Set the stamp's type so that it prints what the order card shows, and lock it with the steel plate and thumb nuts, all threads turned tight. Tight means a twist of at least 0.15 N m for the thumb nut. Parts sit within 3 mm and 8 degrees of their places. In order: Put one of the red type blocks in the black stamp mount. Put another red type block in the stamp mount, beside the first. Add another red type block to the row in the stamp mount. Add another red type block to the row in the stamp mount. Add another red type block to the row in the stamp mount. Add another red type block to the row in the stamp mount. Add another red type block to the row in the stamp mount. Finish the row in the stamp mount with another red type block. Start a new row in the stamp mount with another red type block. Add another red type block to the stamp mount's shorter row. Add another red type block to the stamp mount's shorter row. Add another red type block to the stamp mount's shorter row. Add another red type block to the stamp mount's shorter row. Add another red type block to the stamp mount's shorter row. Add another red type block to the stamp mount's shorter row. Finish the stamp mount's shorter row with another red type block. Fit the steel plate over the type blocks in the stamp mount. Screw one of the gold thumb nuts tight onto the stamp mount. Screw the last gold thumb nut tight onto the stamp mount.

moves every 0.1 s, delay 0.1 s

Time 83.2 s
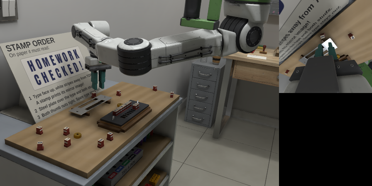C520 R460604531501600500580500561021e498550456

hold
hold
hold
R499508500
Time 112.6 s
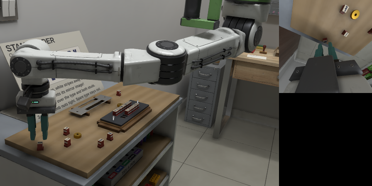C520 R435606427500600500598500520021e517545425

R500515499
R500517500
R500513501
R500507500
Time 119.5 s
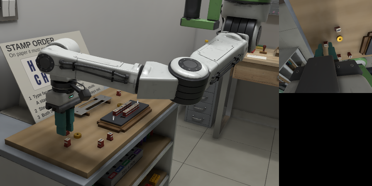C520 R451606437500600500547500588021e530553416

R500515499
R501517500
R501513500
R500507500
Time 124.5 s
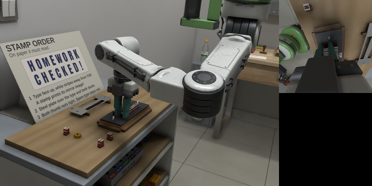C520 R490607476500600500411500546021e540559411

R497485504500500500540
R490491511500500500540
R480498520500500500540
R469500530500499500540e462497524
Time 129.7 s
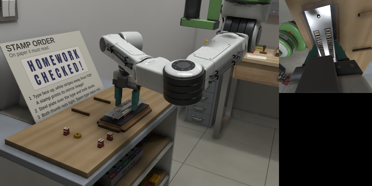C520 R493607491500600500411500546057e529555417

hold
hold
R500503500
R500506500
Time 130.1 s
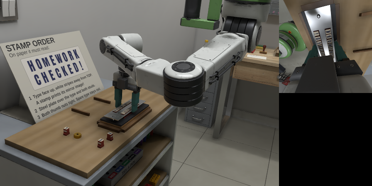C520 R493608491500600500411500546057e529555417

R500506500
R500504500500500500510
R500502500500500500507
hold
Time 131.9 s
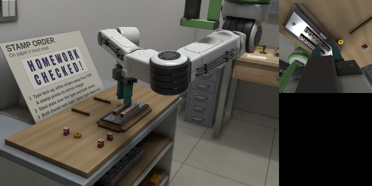C520 R490604502500600500463500593031e518550425

R493499522500543500500e481493518
R493500522500543500500e482494518
R493501522500541500500e484495516
R495507518501533500500e488499515
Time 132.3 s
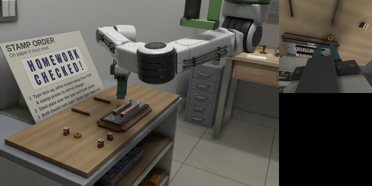C520 R487604512500600499524500597031e511546433

R496513512501523500500
R498510506500512500500
hold
hold
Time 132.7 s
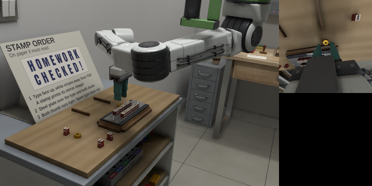C520 R486608515501600500545500589031e509548436

hold
R500511500
R501521500
R501521500
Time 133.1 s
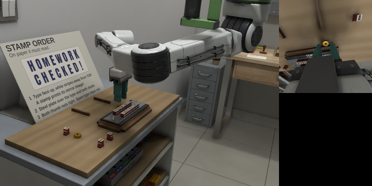C520 R486612515501600500545500589031e509550436

R500514500500500501500
R500509500
R500509500500500500481
hold
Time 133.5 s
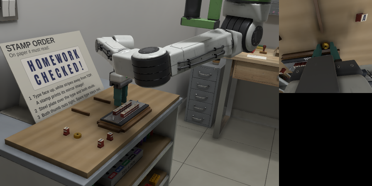C520 R486614515500600500545500589031e509551436

hold
hold
hold
hold
hold
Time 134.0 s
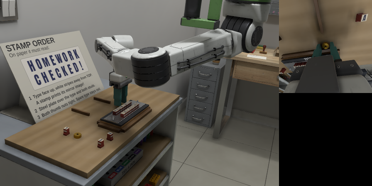C520 R486614515501600499545500589031e509552437

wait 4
R500509499
hold
hold
R500489499
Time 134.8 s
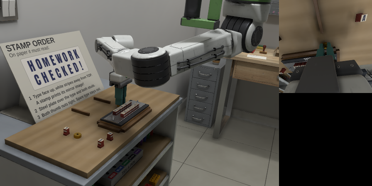C520 R486614515501600500545500589012e509552437

R500472499501500501518e499483496
R500472500501501501500
R500490500
R500506500500502500500
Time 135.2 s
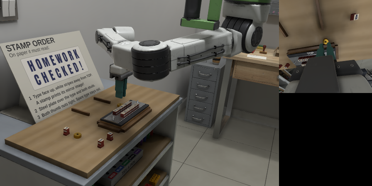C520 R486606515500600500546500589022e509547436

R500513499
R500510500500501500500
hold
hold
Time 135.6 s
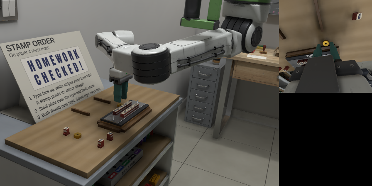C520 R486609515500600500547500588030e509549436

hold
R500508500
R500516500
R500518500
R501514500
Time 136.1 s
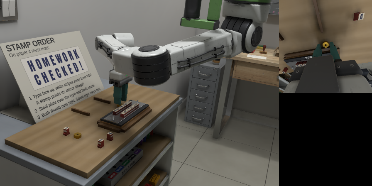C520 R486614515500600500547500588030e510551436

R501511500
R501511500500500500481
hold
hold
hold
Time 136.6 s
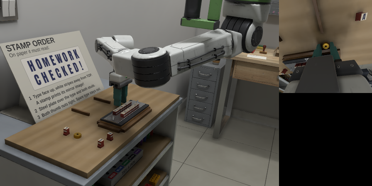C520 R486614515500600500547500588030e510552436

hold
hold
hold
hold
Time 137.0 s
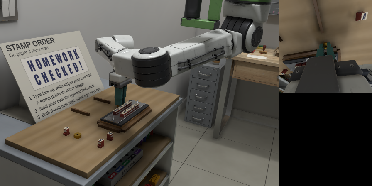C520 R486614515500600500547500588013e510552436

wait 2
R501491501
R501474501501500501518e498483498
R500473501501500501500e498483498
R500488500
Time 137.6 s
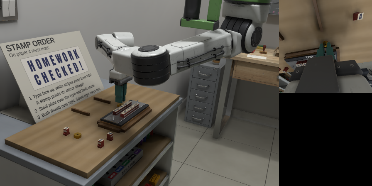C520 R486607515500600500547500588011e509547436

hold
hold
hold
hold
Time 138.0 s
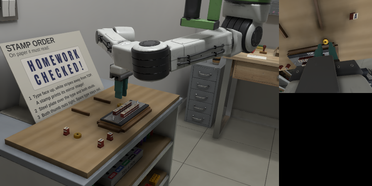C520 R486606515500600500547500588031e509547436

hold
R500501500
R500507501
R500513501
R500511501
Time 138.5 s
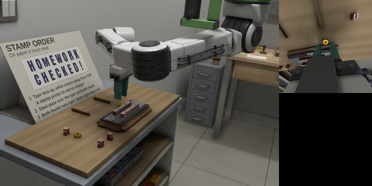C520 R486608515500600500547500588031e509549436

hold
hold
hold
R501507499
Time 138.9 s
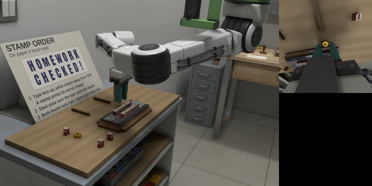C520 R486610516500600500547500588031e509549436

R501514499
R500516499
R500513500
R500511500500500500481
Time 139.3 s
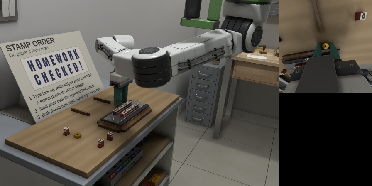C520 R486614515500600500547500588030e510552436

hold
hold
hold
R500500501500500500504
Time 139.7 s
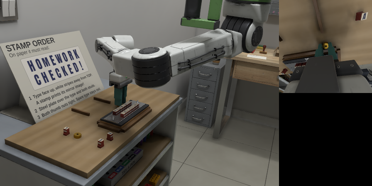C520 R486614515500600500547500588011e510552436

hold
hold
hold
hold
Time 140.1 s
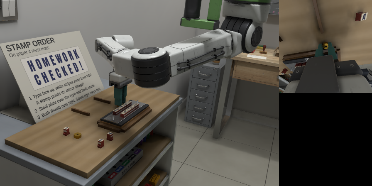C520 R486614515500600500547500588024e510552436

R500500500500500500507
hold
hold
R499499501
R498498502
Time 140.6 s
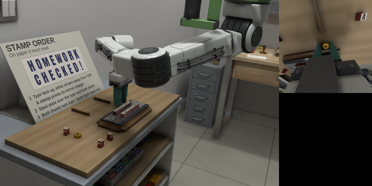C520 R486614515500600500547500588031e510552436

R498499502501500501500
R500502501
R500506500500500500500
R500508500
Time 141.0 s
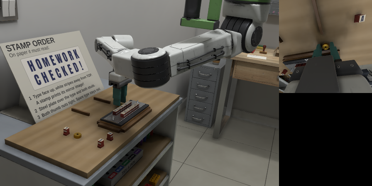C520 R486614516500600501547500588031e510552437

R500506500
hold
hold
hold
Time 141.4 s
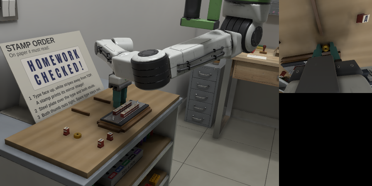C520 R485616516500600500547500588031e510553437

R500500500500500500481
hold
hold
hold
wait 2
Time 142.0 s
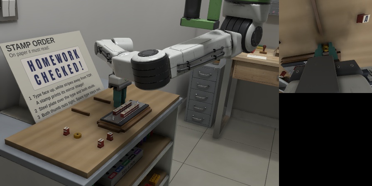C520 R485616516500600500547500588022e510553437

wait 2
R501488500
R501476500500499500500
R503471499500492500500
R506475499500483500500e499487498
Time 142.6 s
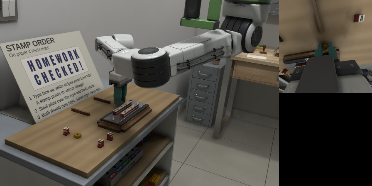C520 R486610516500600500545500589022e509550436

R510483497500471500500e502493496
R512492497500461499500e504502495
R514498497500456499500e505508496
R515499496500456500500e506508496
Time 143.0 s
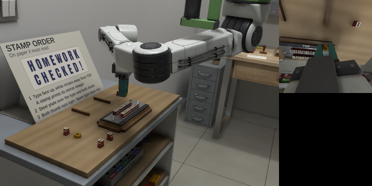C520 R489604515500600500509500600022e510549435

R514499496500456500500
R514500497500456500500
R514500497500455500500
R515500496500455500500e507511496
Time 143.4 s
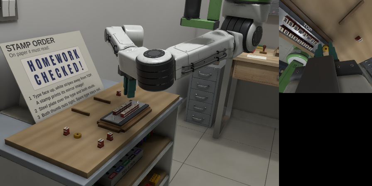C520 R496604513500600500440500580022e513555432

R515500496500456499500e504496494
R514500497500458499500e503492494
R511502497500466500500e504499495
R508504498500476500500e505507496
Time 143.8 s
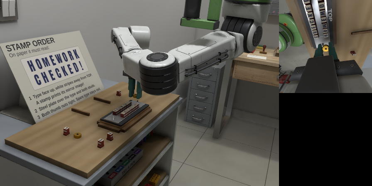C520 R501604511500600500406500535022e515554431

R504503499500487500500e503506498
Re501502499
hold
hold
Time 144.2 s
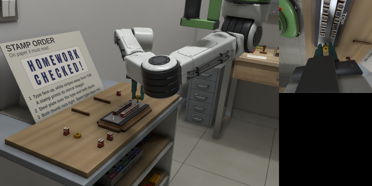C520 R503605511500600500401500513022e516556430

R500502499
R500504498
R500506498
R500506499
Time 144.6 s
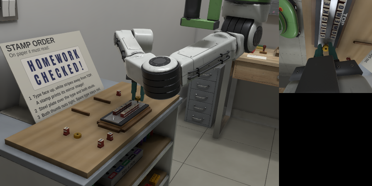C520 R503606510500600500401500513022e516556429

R500505500
R500504500
hold
hold
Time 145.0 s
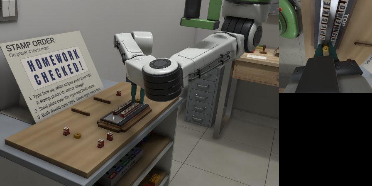C520 R503608510500600500401500513022e517557429

R499501501500524500500
R499501501500548500500e496485498
R499501501501558500500
R499501502500559500500
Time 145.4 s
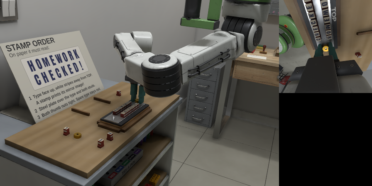C520 R503608510500600500422500563022e516553429

R499501502500559500500e495484500
R499501502500560500500
R500501502500560500500
R500501502500559500500
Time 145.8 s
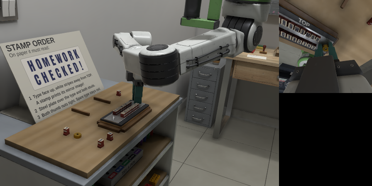C520 R502608511500600500498500600022e514547429

R501501502500559500500
R501501502500559500500e499502501
R501501502500559500500
R502501501501559500500e501503500
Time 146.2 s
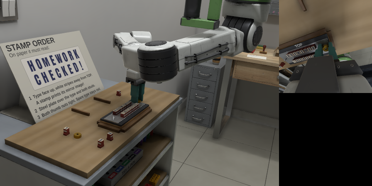C520 R503608512500600500567500574022e513546430

R502501501501559500500e501503500
R502501501500559500500
R502501500500560500500e501503499
R502501500500560500500e502507499
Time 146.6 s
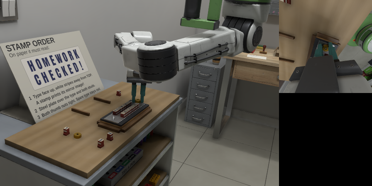C520 R503608512500600500600500496022e513545430

R502501499500559500500
R501501499500559500500e501499498
R501501499500558500500
R501501499501557500500e502502499
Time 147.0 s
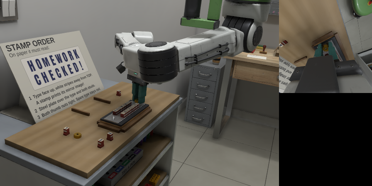C520 R504608512500600500553500415022e513546430

R500501499501556500500
R500501498500556500500e502503498
R500501499500556501500
R499501499501556500500e503503497
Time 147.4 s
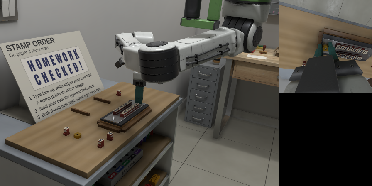C520 R504608511500600500483500401022e514546429

R499501499501540500500
R500501500500518500500
hold
hold
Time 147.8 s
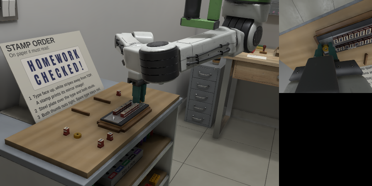C520 R504608511500600500440500420022e514546429

R500501501500500500510
R500501501500500500507
hold
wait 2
R500500500
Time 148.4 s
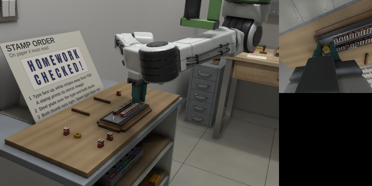C520 R504609511500600500440500420029e514546429

R500499500500492500500
R500499500500471500500
R500499500500451500500
R500500500500442500500
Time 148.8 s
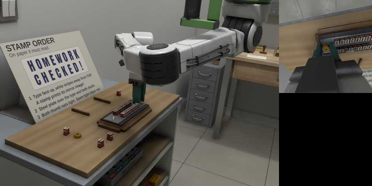C520 R504609511500600500465500406029e514547429

R500500500500441500500
R500499500500441500500
R500499500500441500500
R500499500500441500500
